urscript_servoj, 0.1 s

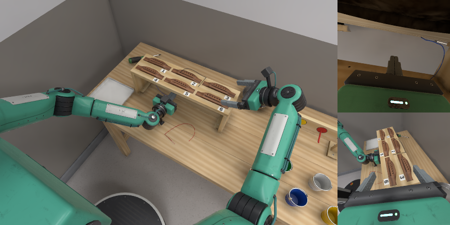R joints 43 25 -15 70 86 -89 111, 719 -224 246, 13 84 -52, 99 -14 2, 110. L joints 45 16 -87 71 -49 -60 -68, 729 38 73, 100 -5 -7, 5 100 1, 0. Torso joints 755. Camera 183 -281 871, 45 30 -84, 52 -86 -3
servoj([0.7423, 0.4402, -0.2601, 1.2219, 1.5088, -1.5470, 1.9293]) # right
rq_move(0) # right
servoj([0.7777, 0.2783, -1.5148, 1.2413, -0.8492, -1.0466, -1.1799]) # left
rq_move(255) # left
set_torso([0.755])

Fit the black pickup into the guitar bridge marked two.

servoj([0.7430, 0.4402, -0.2603, 1.2221, 1.5085, -1.5473, 1.9302]) # right
servoj([0.7815, 0.3587, -1.5411, 1.3930, -0.7129, -1.0211, -1.2876]) # left
rq_move(248) # left
